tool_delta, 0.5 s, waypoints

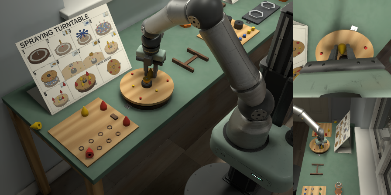R 23 920 1100, 0 100 0, 94 0 -34, 27. Camera 978, 0 69 72, 100 -1 0

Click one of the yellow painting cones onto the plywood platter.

R500500499500499500511
